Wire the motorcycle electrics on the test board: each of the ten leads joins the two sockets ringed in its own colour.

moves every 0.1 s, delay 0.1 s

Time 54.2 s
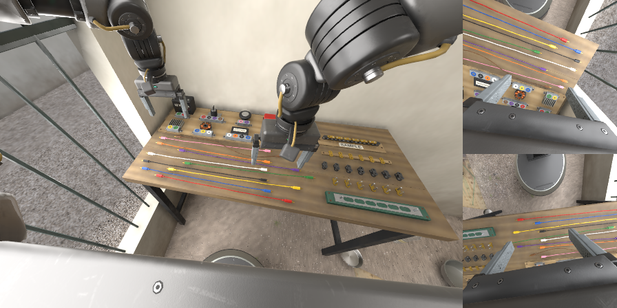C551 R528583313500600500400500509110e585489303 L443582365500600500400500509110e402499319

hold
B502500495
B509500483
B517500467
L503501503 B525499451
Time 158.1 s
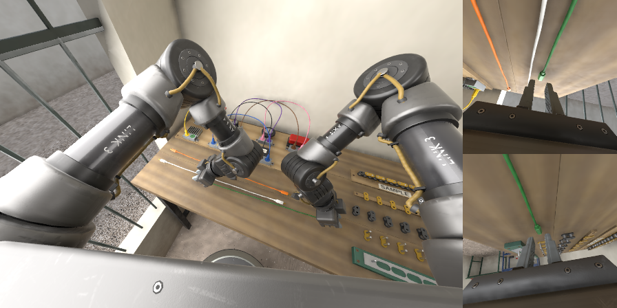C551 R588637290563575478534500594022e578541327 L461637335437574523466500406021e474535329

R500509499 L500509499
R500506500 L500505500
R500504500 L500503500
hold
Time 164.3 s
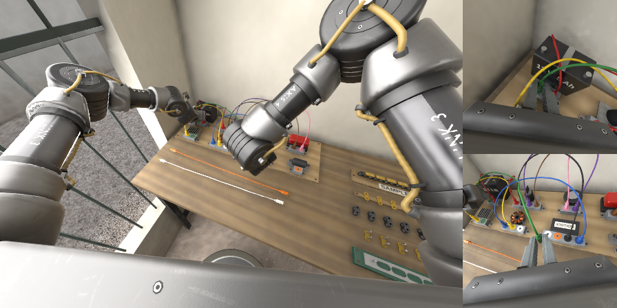C551 R511610352497567574600500504012e544514319 L453628421500566575600500499011e410546337

L500505500
hold
hold
hold
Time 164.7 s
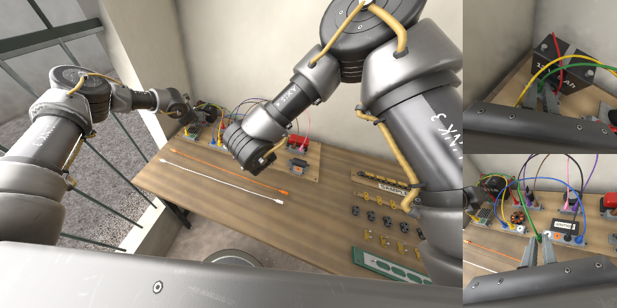C551 R511610352497567574600500504012e544514320 L453629421500566575600500499011e410547337

L499506500
L499509500
L499512500
L500514500
L500515500e499514499
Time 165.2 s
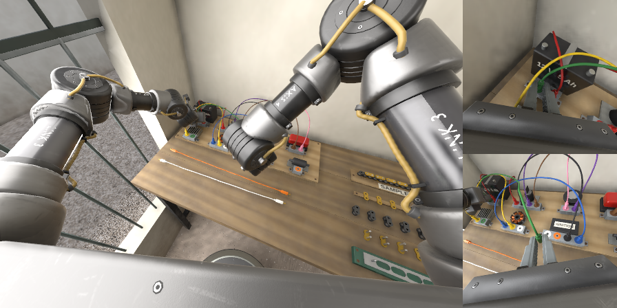C551 R511610352497567574600500504012e544514320 L453629421500565576600500499011e410548338

L500516500e496514500
hold
hold
hold
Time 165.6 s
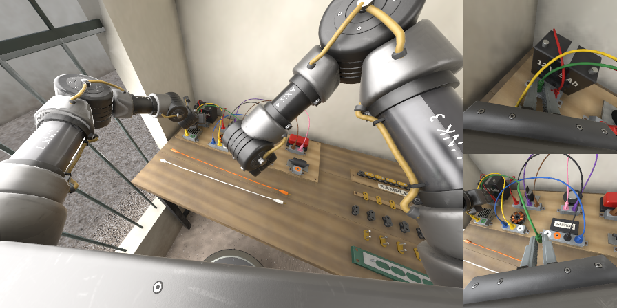C551 R511610352497567574600500504012e544514320 L453631422500564576600500500011e409551337

L500505500
L500499500
L500498500
hold
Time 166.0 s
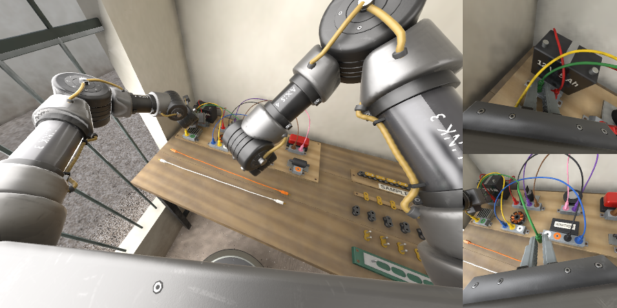C551 R511610352497567574600500504012e544514319 L453631420500566575600500499011e409550336

hold
hold
hold
L500498500500500500510
hold
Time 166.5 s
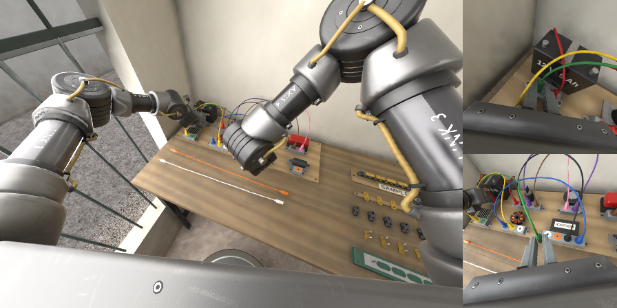C551 R511610352497567574600500504012e544514319 L453631421500567575600500499011e409550336

hold
hold
R496501503500499500500 L500498497
R488502507500497500500 L500494493
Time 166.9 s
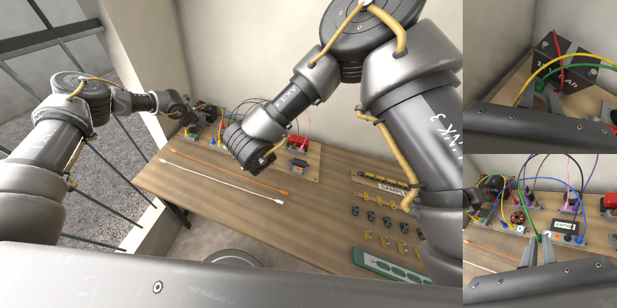C551 R511610352497567574600500504012e544514320 L453630421500567575600500499021e409550336

R476503513500495500500 L500488488499502502500
R465503519501492500500e505517507 L500483485497505504500
R456504526501490500500e508525510 L500477485494509509500
R449506530500489501500e503526509 L500475487490513514500
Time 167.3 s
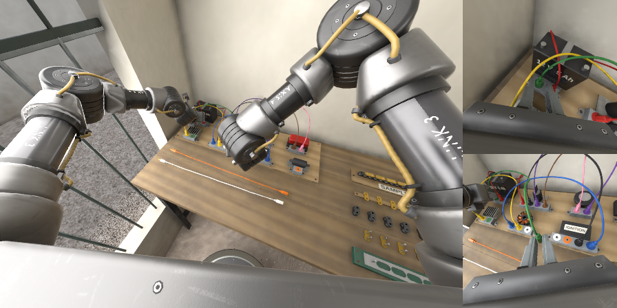C551 R501611358491567574599499512012e545520322 L453625416501568573600504495021e406543335

R447506531500489501500e496523506 L500473489488517518500
R451505528500489501500e496526506 L498474489487519519500
R456505525501490501500e496526505 L494472487486520520500
R461505522501491501500 L490471483486520520500e510468496
